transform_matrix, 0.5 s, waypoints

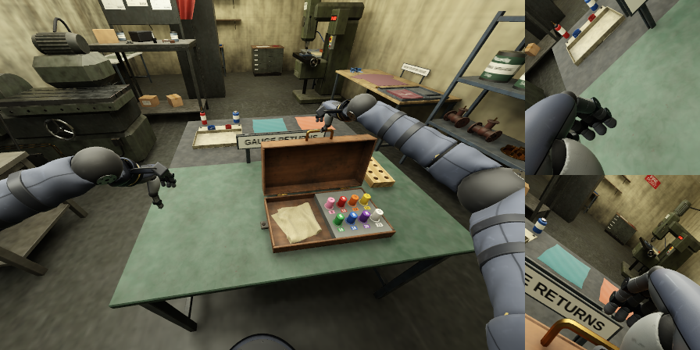R 786 -231 364, 42 6 -90, 90 12 43, 35, tips 15 22 124, 21 72 125, 4 72 125, -12 72 122, -28 74 109. L 499 301 273, 0 0 -100, -100 0 0, 69, tips 15 -5 124, 21 -89 125, 4 -89 126, -12 -90 122, -28 -91 109. Base. Head 0 42. Camera 134 0 680, 74 0 -67, 0 -100 0
right matrix: -0.137 0.896 0.422 0.786 0.991 0.124 0.059 -0.231 0.001 0.426 -0.905 0.364; gripper: 0.035; thumb: 0.015 0.022 0.124; index: 0.021 0.072 0.125; middle: 0.004 0.072 0.125; ring: -0.012 0.072 0.122; little: -0.028 0.074 0.109
left matrix: 0.001 -1.000 -0.003 0.499 -1.000 -0.001 0.001 0.301 -0.001 0.003 -1.000 0.273; gripper: 0.069; thumb: 0.015 -0.005 0.124; index: 0.021 -0.089 0.125; middle: 0.004 -0.089 0.126; ring: -0.012 -0.090 0.122; little: -0.028 -0.091 0.109
base: 0.000 0.000 0.000
head: 0.003 0.733

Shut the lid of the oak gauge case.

right matrix: -0.138 0.898 0.418 0.808 0.990 0.125 0.059 -0.227 0.000 0.422 -0.906 0.318; middle: 0.004 0.071 0.125
left matrix: 0.000 -1.000 -0.002 0.499 -1.000 0.000 0.002 0.301 -0.002 0.002 -1.000 0.273; little: -0.028 -0.092 0.109
head: 0.005 0.733
